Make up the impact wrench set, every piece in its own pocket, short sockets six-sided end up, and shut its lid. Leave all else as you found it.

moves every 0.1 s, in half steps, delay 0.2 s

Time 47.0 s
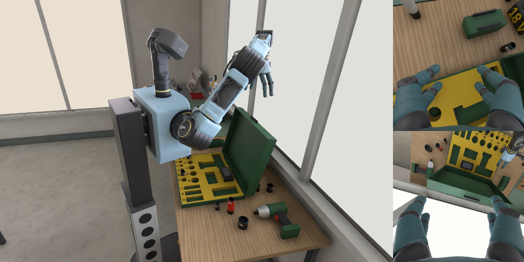C527 R569571493500600500452500588112t519434631i519566631m481566631r481434631e538531424 L500682558519585549598488483064t518540630i519460631m481460631r481540631e442596579

L396512637548518503500
L403512624546516503500
L417514607540514505500
L441520574528510503500
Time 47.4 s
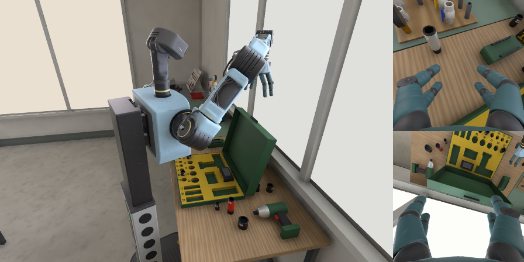C527 R569571493500600500452500588112t519434631i519566631m481566631r481434631e538531425 L485684579524571566596494472064t518540630i519460631m481460631r481540631e423595577

L463522544
L482518518508502501500
hold
hold
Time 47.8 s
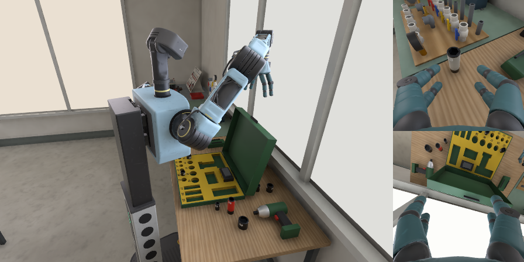C527 R569571493500600500452500588112t519434631i519566631m481566631r481434631e538531425 L476687592527561575594500466064t518540630i519460631m481460631r481540631e419595576

hold
hold
L501510512t500488500i500512500m500512500r500488500
L503524527t500493501i500510500m500510500r500490500
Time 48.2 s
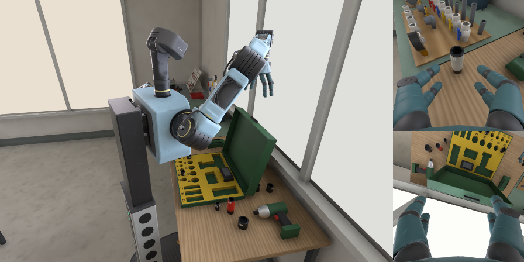C527 R569571493500600500452500588112t519434631i519566631m481566631r481434631e538531424 L475688592526560575594500467064t518540630i519460631m481460631r481540631e420595576

L507536541502500498500i500504500m500504500r500496500
L509542543t500495500i500505500m500505500r500495500
L510538539t500491499i500513498m500513498r500487498
L509530529500500500500t500496500i500504500m500503500r500496500
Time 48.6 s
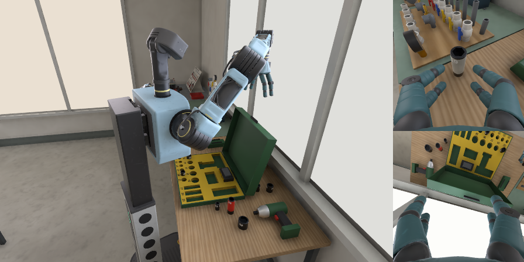C527 R569571493500600500452500588112t519434631i519566631m481566631r481434631e538531425 L476692597527560576594500467048t518532631i519468631m481468631r481532631e423597576

L506516517t500492499i500511498m500511498r500489498
Lt500502501i500496501m500496501r500504501
L500502502i500496501
hold
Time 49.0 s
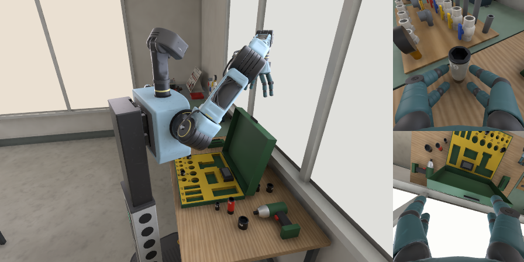C527 R569571493500600500452500588112t519434631i519566631m481566631r481434631e538531424 L478696601527560576594500467031t518524631i519477630m481477630r481523630e425599576

hold
Lm500499500r500501500
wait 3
L500496496
hold
hold
L498498496
hold
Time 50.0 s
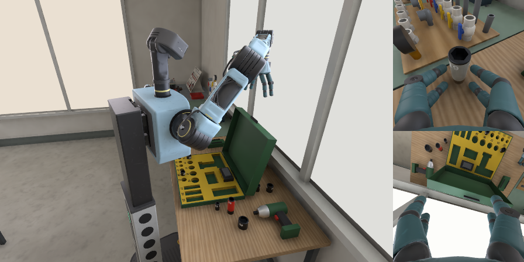C527 R569571493500600500452500588112t519434631i519566631m481566631r481434631e538531424 L478696601527560576594500467040t518528632i519472631m481472631r481528631e425599576

hold
Lt500487500i500512500m500512500r500488500
hold
Lt500491499i500512500m500512500r500488500
Lt500494497i500509497m500508497r500492497
Lt500486493i500522490m500518491r500482491
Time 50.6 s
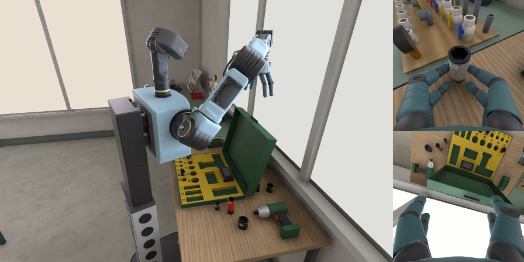C527 R569571493500600500452500588112t519434631i519566631m481566631r481434631e538531424 L478696601527560575594500467025t518520632i519479632m481481631r481519631e425599576

Lt500481491i500529485m500523487r500477487
Li500528486m500518490r500482490
Lt500481492i500529485
Lt500480491i500530483m500513492r500487492
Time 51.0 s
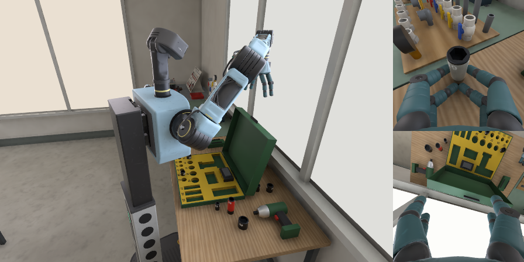C527 R569571493500600500452500588112t519434631i519566631m481566631r481434631e538531424 L477697601527560575594500467022t518519630i519480631m481494625r481506625e425599576

Li500531483m500514492r500486492
hold
hold
L498472498t500479490i500534481m500516490r500484490
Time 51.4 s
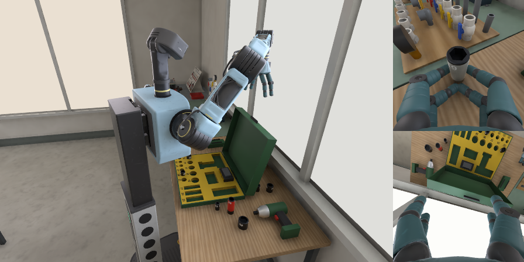C527 R569571493500600500452500588112t519434631i519566631m481566631r481434631e538531424 L477697601527560575594500467022t518518630i519480631m481495625r481505625e425599576

L498444498t500478490m500517490r500483490
L498412496
L499396490498496496500
L503404474491484487500
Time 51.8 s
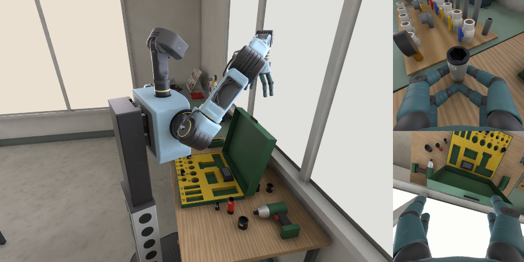C527 R569571493500600500452500588112t519434631i519566631m481566631r481434631e538531424 L477691601527560575594500467022t518518630i519480631m481495625r481505625e421596576

L505424456481470474500
L507448434472454461500
L509464421465440452500
L510478411462430445500
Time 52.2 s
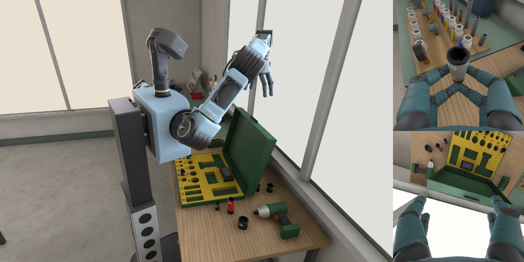C527 R569571493500600500452500588112t519434631i519566631m481566631r481434631e538531424 L478678596524564573597488479022t518518630i519480631m481495625r481505625e413590574

L511486405462424445500
L509492402464420446500
L509496402466418448500
L509498402467416450500
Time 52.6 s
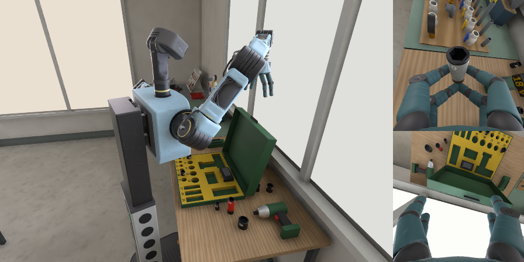C527 R569571493500600500452500588112t519434631i519566631m481566631r481434631e538531425 L479676582516572567590461520022t518518630i519480631m481495625r481505625e416591575

L509500400469414452500i500535480
L509500400471412454500
L509500400473410457500
L509500400476408459500
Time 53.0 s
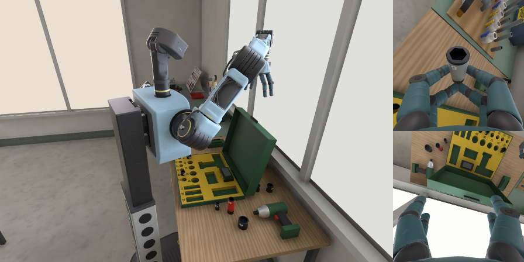C527 R569571493500600500452500588112t519434631i519566631m481566631r481434631e538531425 L480676568508580560559448562022t518518630i519480631m481495625r481505625e424595577

L509500400478406461500
L509502400480404463500
L509502402484402466500e572548490
L509502402486402468500e572550484
